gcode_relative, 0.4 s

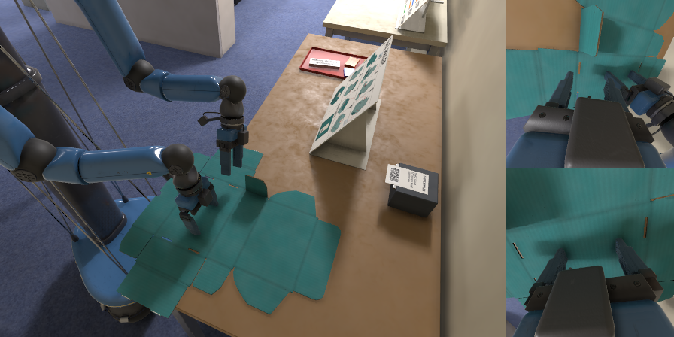R 501 -28 817, 18 0 -98, -1 -100 0, 94. L 521 120 883, 14 -42 -90, -7 -91 41, 60. Base. Camera 811 -391 1547, -26 60 -75, 92 40 0

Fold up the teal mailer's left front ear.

T1 G91 G1 X0.0 Y0.0 Z0.0 A0.0 B0.0 C0.0 S94.0
T2 G91 G1 X-99.9 Y36.8 Z-33.1 A7.0 B4.3 C0.8 S59.9
